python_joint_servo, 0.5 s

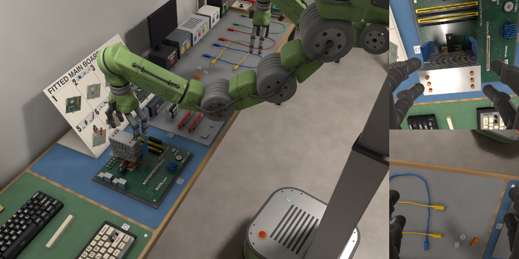R joints 6 -20 82 54 113 155 -2, 479 -236 184, 0 0 -100, -34 94 0, 126, tips 18 -74 147, 18 74 147, -18 74 147, -18 -74 147. L joints 31 34 14 71 107 162 79, 536 474 177, 1 0 -100, -100 -6 -1, 83, tips 18 51 148, 18 -48 148, -18 -48 148, -18 47 148. Torso joints 763. Base. Camera -147 958 930, 46 -56 -69, -78 -63 -2
right.servo_j([0.097, -0.349, 1.429, 0.938, 1.979, 2.712, -0.038])
right.gripper.move(0.126)
right.move_thumb(0.018, -0.074, 0.147)
right.move_index(0.018, 0.074, 0.147)
right.move_middle(-0.018, 0.074, 0.147)
right.move_ring(-0.018, -0.074, 0.147)
left.servo_j([0.548, 0.591, 0.240, 1.235, 1.874, 2.836, 1.382])
left.gripper.move(0.083)
left.move_thumb(0.018, 0.051, 0.148)
left.move_index(0.018, -0.048, 0.148)
left.move_middle(-0.018, -0.048, 0.148)
left.move_ring(-0.018, 0.047, 0.148)
torso.move(0.763)
base.move(0.000, 0.000, 0.000)

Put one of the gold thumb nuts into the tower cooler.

left.servo_j([0.460, 0.344, 0.638, 1.083, 1.837, 2.877, 0.850])
left.gripper.move(0.088)
left.move_thumb(0.018, 0.051, 0.146)
left.move_index(0.018, -0.051, 0.147)
left.move_middle(-0.018, -0.051, 0.147)
left.move_ring(-0.018, 0.051, 0.147)
